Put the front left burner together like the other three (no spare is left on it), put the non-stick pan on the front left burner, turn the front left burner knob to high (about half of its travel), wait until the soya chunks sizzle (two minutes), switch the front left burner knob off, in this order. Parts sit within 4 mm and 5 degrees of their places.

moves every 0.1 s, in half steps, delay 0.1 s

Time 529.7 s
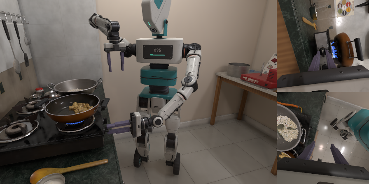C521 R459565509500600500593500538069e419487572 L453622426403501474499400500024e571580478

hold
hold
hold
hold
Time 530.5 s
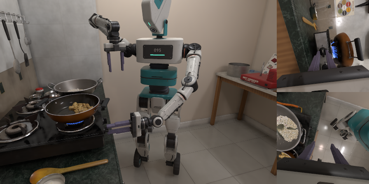C521 R459565509500600500593500538069e419487572 L453622426403501474499400500024e571580478

hold
hold
hold
hold
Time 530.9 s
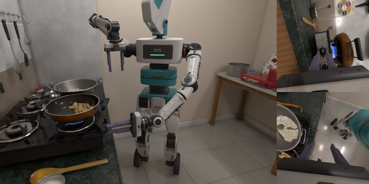C521 R459565509500600500593500538069e419487572 L453622426403501474499400500024e571580478

hold
hold
hold
hold
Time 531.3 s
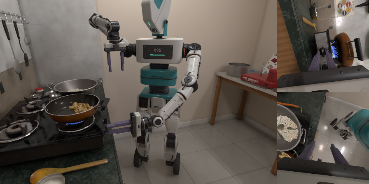C521 R459565509500600500593500538069e419487572 L453622426403501474499400500024e571580478

hold
hold
hold
hold
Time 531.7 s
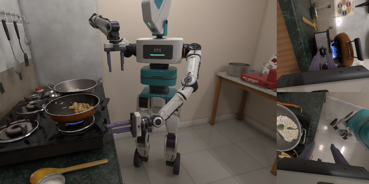C521 R459565509500600500593500538069e419487572 L453622426403501474499400500024e571580478

hold
hold
hold
hold
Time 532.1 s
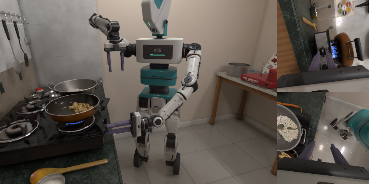C521 R459565509500600500593500538069e419487572 L453622426403501474499400500024e571580478

hold
hold
hold
hold
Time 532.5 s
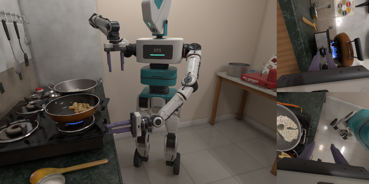C521 R459565509500600500593500538069e419487572 L453622426403501474499400500024e571580478

hold
hold
hold
hold
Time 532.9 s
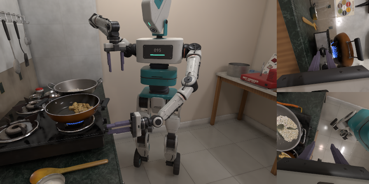C521 R459565509500600500593500538069e419487572 L453622426403501474499400500024e571580478

hold
hold
hold
hold
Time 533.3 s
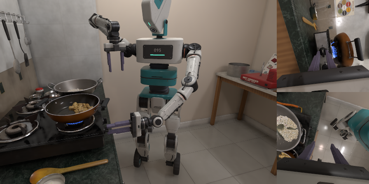C521 R459565509500600500593500538069e419487572 L453622426403501474499400500024e571580478

hold
hold
hold
hold
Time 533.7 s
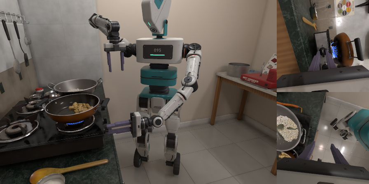C521 R459565509500600500593500538069e419487572 L453622426403501474499400500024e571580478

hold
hold
hold
hold
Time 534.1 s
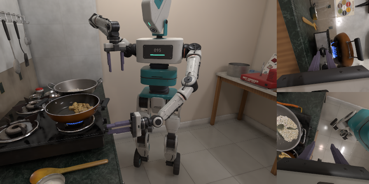C521 R459565509500600500593500538069e419487572 L453622426403501474499400500024e571580478

hold
hold
hold
hold
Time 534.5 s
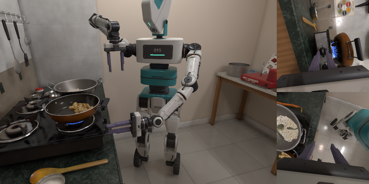C521 R459565509500600500593500538069e419487572 L453622426403501474499400500024e571580478

hold
hold
hold
hold
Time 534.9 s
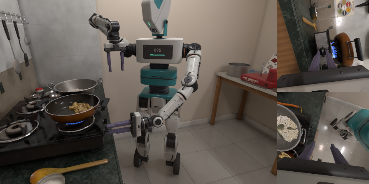C521 R459565509500600500593500538069e419487572 L453622426403501474499400500024e571580478

hold
hold
hold
hold
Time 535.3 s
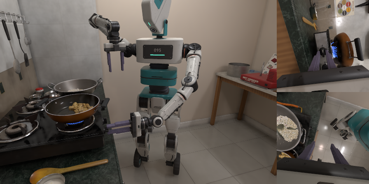C521 R459565509500600500593500538069e419487572 L453622426403501474499400500024e571580478

hold
hold
hold
hold
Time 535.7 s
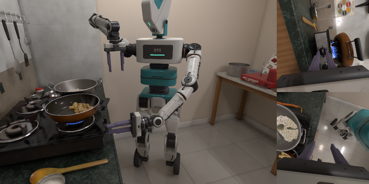C521 R459565509500600500593500538069e419487572 L453622426403501474499400500024e571580478

hold
hold
hold
hold
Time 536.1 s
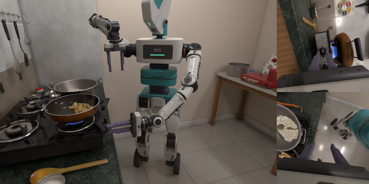C521 R459565509500600500593500538069e419487572 L453622426403501474499400500024e571580478

hold
hold
hold
hold
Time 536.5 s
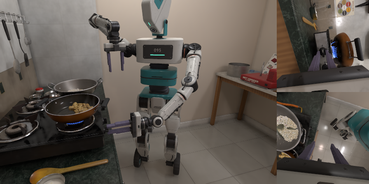C521 R459565509500600500593500538069e419487572 L453622426403501474499400500024e571580478

hold
hold
hold
hold
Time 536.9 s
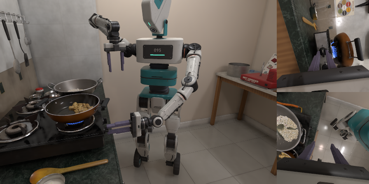C521 R459565509500600500593500538069e419487572 L453622426403501474499400500024e571580478

hold
hold
hold
hold
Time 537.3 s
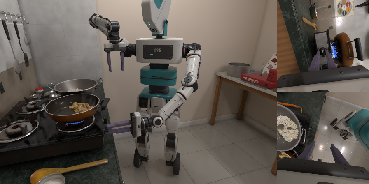C521 R459565509500600500593500538069e419487572 L453622426403501474499400500024e571580478

hold
hold
hold
hold
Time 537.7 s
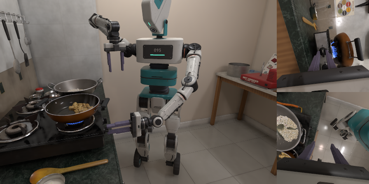C521 R459565509500600500593500538069e419487572 L453622426403501474499400500024e571580478

hold
hold
hold
hold
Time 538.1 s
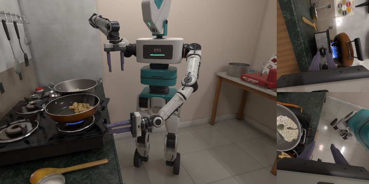C521 R459565509500600500593500538069e419487572 L453622426403501474499400500024e571580478

hold
hold
hold
hold
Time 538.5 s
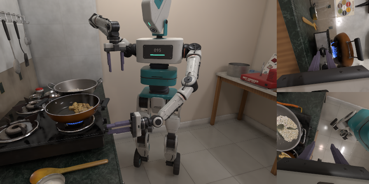C521 R459565509500600500593500538069e419487572 L453622426403501474499400500024e571580478

hold
hold
hold
hold
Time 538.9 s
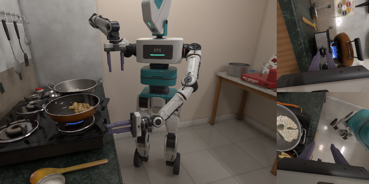C521 R459565509500600500593500538069e419487572 L453622426403501474499400500024e571580478

hold
hold
hold
hold
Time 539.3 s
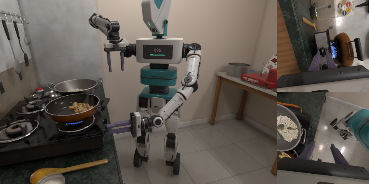C521 R459565509500600500593500538069e419487572 L453622426403501474499400500024e571580478

hold
hold
hold
hold
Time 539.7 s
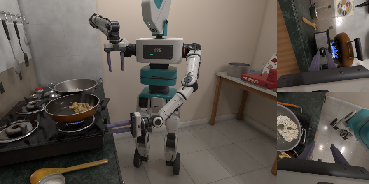C521 R459565509500600500593500538069e419487572 L453622426403501474499400500024e571580478

hold
hold
hold
hold
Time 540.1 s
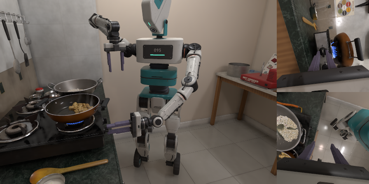C521 R459565509500600500593500538069e419487572 L453622426403501474499400500024e571580478

hold
hold
hold
hold
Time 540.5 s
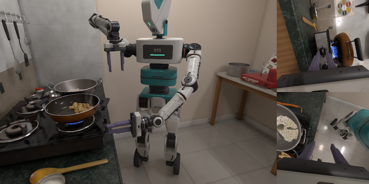C521 R459565509500600500593500538069e419487572 L453622426403501474499400500024e571580478

hold
hold
hold
hold
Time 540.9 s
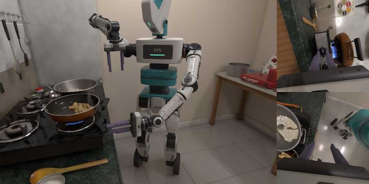C521 R459565509500600500593500538069e419487572 L453622426403501474499400500024e571580478

hold
hold
hold
hold
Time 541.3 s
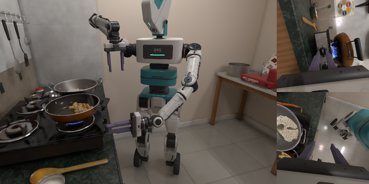C521 R459565509500600500593500538069e419487572 L453622426403501474499400500024e571580478

hold
hold
hold
hold
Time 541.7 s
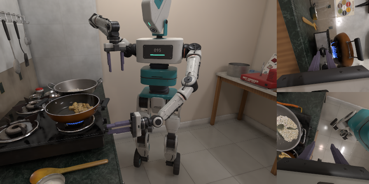C521 R459565509500600500593500538069e419487572 L453622426403501474499400500024e571580478

hold
hold
hold
hold
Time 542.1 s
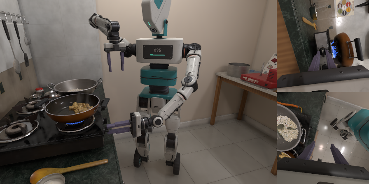C521 R459565509500600500593500538069e419487572 L453622426403501474499400500024e571580478

hold
hold
hold
hold
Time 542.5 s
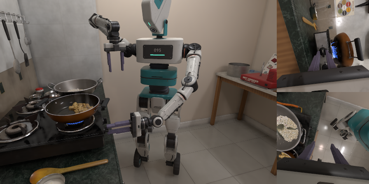C521 R459565509500600500593500538069e419487572 L453622426403501474499400500024e571580478

hold
hold
hold
hold
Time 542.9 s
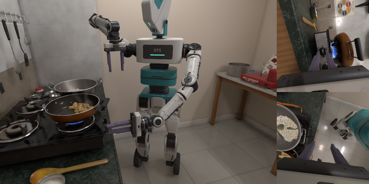C521 R459565509500600500593500538069e419487572 L453622426403501474499400500024e571580478

hold
hold
hold
hold
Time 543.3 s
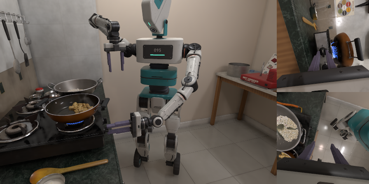C521 R459565509500600500593500538069e419487572 L453622426403501474499400500024e571580478

hold
hold
hold
hold
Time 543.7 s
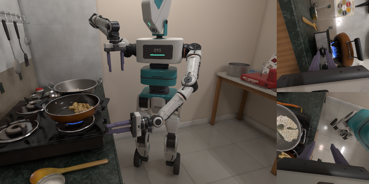C521 R459565509500600500593500538069e419487572 L453622426403501474499400500024e571580478

hold
hold
hold
hold
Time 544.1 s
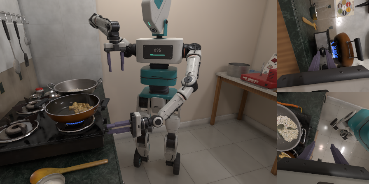C521 R459565509500600500593500538069e419487572 L453622426403501474499400500024e571580478

hold
hold
hold
hold
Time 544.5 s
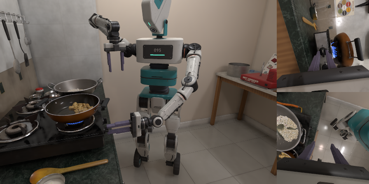C521 R459565509500600500593500538069e419487572 L453622426403501474499400500024e571580478

hold
hold
hold
hold
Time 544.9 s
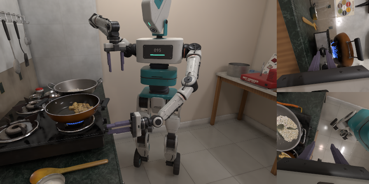C521 R459565509500600500593500538069e419487572 L453622426403501474499400500024e571580478

hold
hold
hold
hold
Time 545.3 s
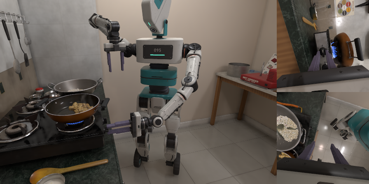C521 R459565509500600500593500538069e419487572 L453622426403501474499400500024e571580478

hold
hold
hold
hold
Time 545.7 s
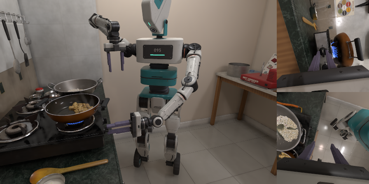C521 R459565509500600500593500538069e419487572 L453622426403501474499400500024e571580478

hold
hold
hold
hold
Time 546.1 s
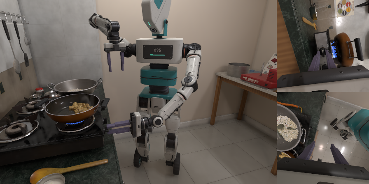C521 R459565509500600500593500538069e419487572 L453622426403501474499400500024e571580478

hold
hold
hold
hold
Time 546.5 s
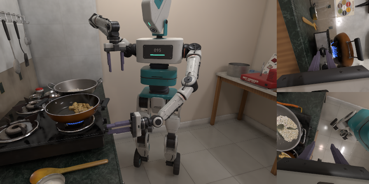C521 R459565509500600500593500538069e419487572 L453622426403501474499400500024e571580478

hold
hold
hold
hold
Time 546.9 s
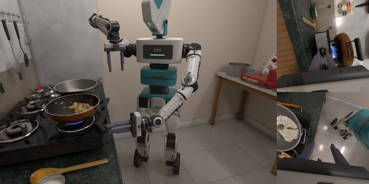C521 R459565509500600500593500538069e419487572 L453622426403501474499400500024e571580478

hold
hold
hold
hold
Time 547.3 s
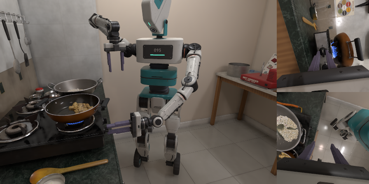C521 R459565509500600500593500538069e419487572 L453622426403501474499400500024e571580478

hold
hold
hold
hold
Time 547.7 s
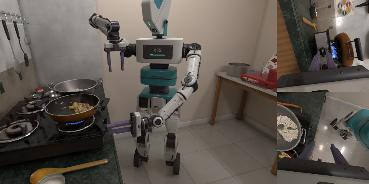C521 R459565509500600500593500538069e419487572 L453622426403501474499400500024e571580478

hold
hold
hold
hold
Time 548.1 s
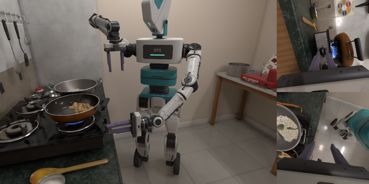C521 R459565509500600500593500538069e419487572 L453622426403501474499400500024e571580478

hold
hold
hold
hold
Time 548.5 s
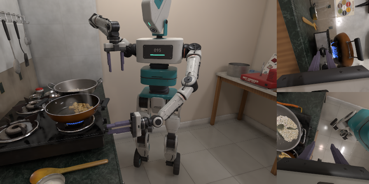C521 R459565509500600500593500538069e419487572 L453622426403501474499400500024e571580478

hold
hold
hold
hold
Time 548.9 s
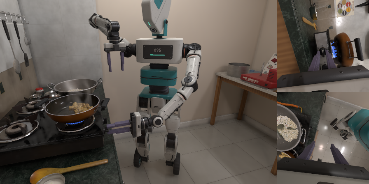C521 R459565509500600500593500538069e419487572 L453622426403501474499400500024e571580478

hold
hold
hold
hold
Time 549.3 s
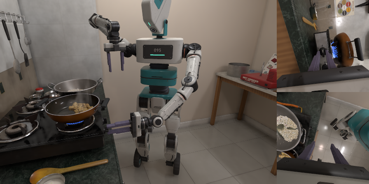C521 R459565509500600500593500538069e419487572 L453622426403501474499400500024e571580478

hold
hold
hold
hold
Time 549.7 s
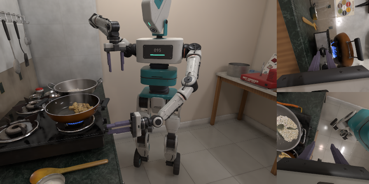C521 R459565509500600500593500538069e419487572 L453622426403501474499400500024e571580478

hold
hold
hold
hold
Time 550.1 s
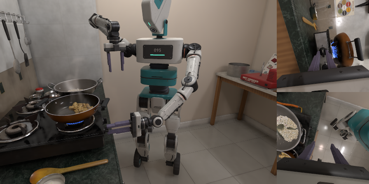C521 R459565509500600500593500538069e419487572 L453622426403501474499400500024e571580478

hold
hold
hold
hold
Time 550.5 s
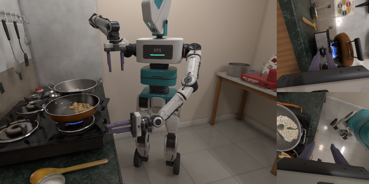C521 R459565509500600500593500538069e419487572 L453622426403501474499400500024e571580478

hold
hold
hold
hold
